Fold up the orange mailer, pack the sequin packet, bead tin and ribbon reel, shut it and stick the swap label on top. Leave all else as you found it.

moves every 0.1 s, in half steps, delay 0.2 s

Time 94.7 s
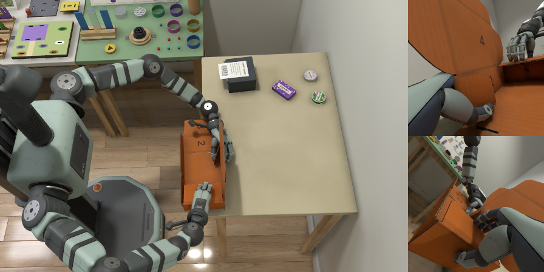C563 R482827358506592539514460591059t513506605i518576605m503578605r490579602e432752282 L496838399487557419430553548027t520478603i517438605m504438605r490444602e435787468

R504508488494490500500t499500500i500499500m500499500r500495500
R502508494482492502500t500508500i500496500m500499500r499494500
R500510500472494501500
R500514502466492501500m500498500r500496500
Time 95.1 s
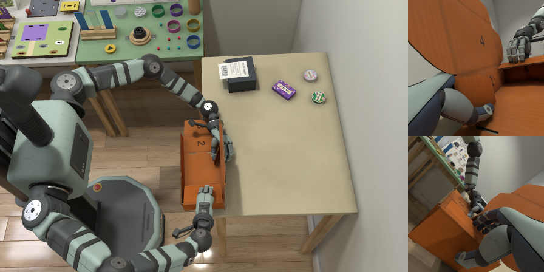C563 R483828356502592538505462592055t512507605i518573605m503575605r490572602e434753284 L496838399487557419430553548027t520478603i517438605m504438605r490444602e435787468

R498516502466490501500t500505499i500494500m500496500r500499500
R498516500466490501500t500505499i500494500m500496500r500499500e517472548
R496516498470490499500i500494500m500496500r500499500
R496512496476486500500t500504500i500494500m500496500
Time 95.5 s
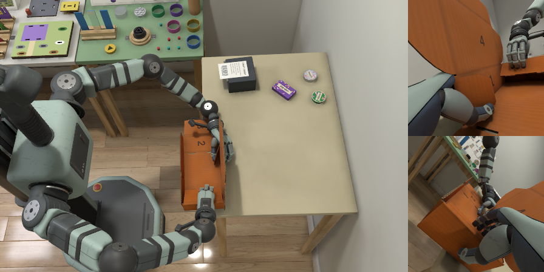C563 R483831355500599516499484599042t513515604i518569605m503572605r489570602e437746293 L496838399487557419430553548027t520478603i517438605m504438605r490444602e435787468

R494512494482486500500t500504500m500496500
R496508496486486498500i500495500r500499500
R496506496490488498500t500503500i500495500m500497500
R498504496496488500500t500503500i500494500m500497500
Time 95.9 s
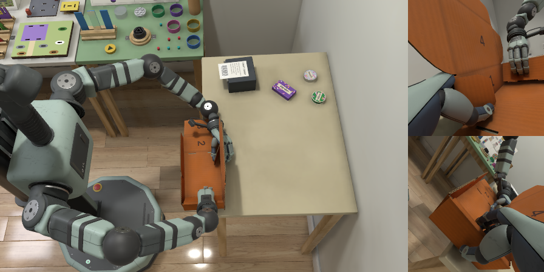C563 R483833354500600503491497600035t513519604i517566605m504568605r489569602e439742300 L496838399487557419430553548027t520478603i517438605m504438605r490444602e435787468

Rt500503500m500497500r500499500
R496502498500494500500t500503499i500494499m500497499
R498500498t500503499m500497499r500499500
Rt500504499i500494499m500497499r500499500
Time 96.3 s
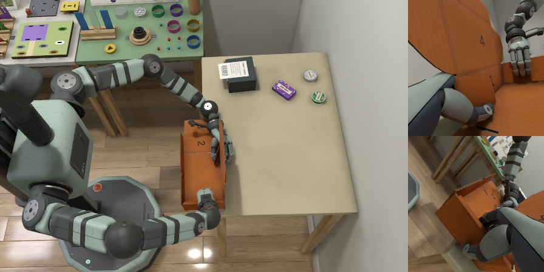C563 R483834354500600500484500599028t513522604i517562605m504564605r489568602e439742302 L496838399487557419430553548027t521478603i517438605m504438605r490444602e435787468

Rt500504499i500494499r500498500
Rt500505499i500493499m500498500
Rt500505499i500493499m500498500
Rt500506499i500492499m500498500r500498500 L496510500
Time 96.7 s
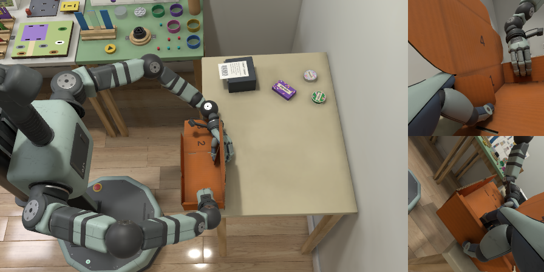C563 R483834354500600500483500598022t513526603i517560605m504561604r489566602e439742302 L496838399487557419430553548027t521478603i517438605m504438605r490444602e435787468

Rt500507499i500492499m500497500
Rt501508498i500490498m500497500r500497499
Rt501510497i500489498m500497500
Rt501511496i500488497m500496499r500497500
Rt501513496i500487497
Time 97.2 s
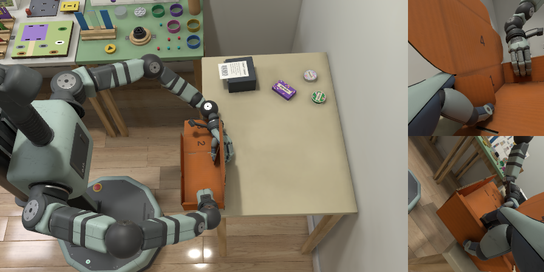C563 R483834354500600500483500598018t513528603i517559605m504559605r489564602e439742302 L496838399487557419430553548027t521478603i517438605m504438605r490444602e435787468

Rt501514495m500496499r500498500
Rt501515495i500486496m500496499r500497500
Rt501516494i500485496m500495499
Rt501517494r500497500
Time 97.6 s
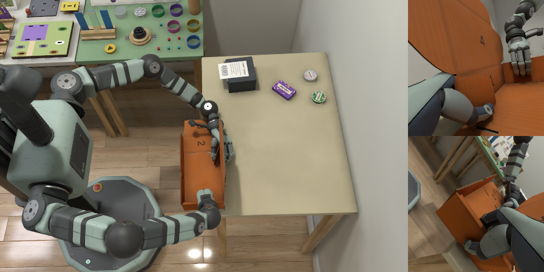C563 R483834354500600500483500598017t513529603i517558605m504558605r490560602e439742302 L496838399487557419430553548027t521478603i517438605m504438605r490444602e435787468

Rt501518492i500484495m500495498r500497499
Rt502520492i499483495m500494498r500497499
Rt502521491r500497500
Rt502521491i499483495r500498500
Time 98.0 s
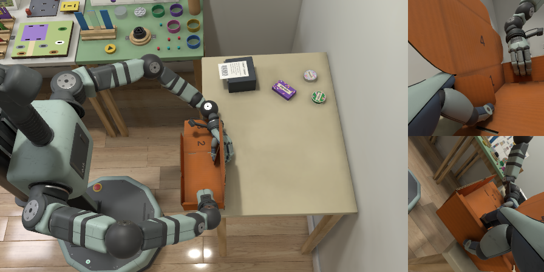C563 R483834354500600500483500599015t514529603i518557605m503557604r490557601e439742302 L496838399487557419430553548027t521478603i517438605m504438605r490444602e435787468

R498500500m500495499
R498500500t502521491r500498500
Rt503524489i500483494m500495499r500498500
Rt503525488i500483494m500495498r500497500
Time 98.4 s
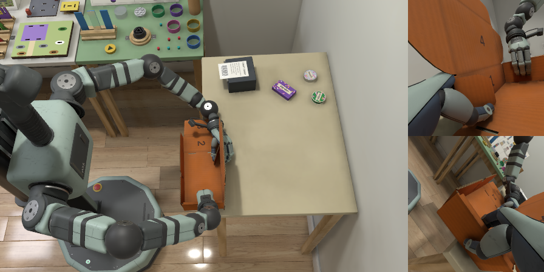C563 R482834353500600500483500598011t513530603i517555605m503554604r490555601e439742302 L496838399487557419430553548027t521478603i517438605m504438605r490444602e435787468

Rt503526487i500481493m500494498
Rt503527486i500482493m500494498r500497499
Ri500483493r500497499
Rt504527485i499482493m501495499
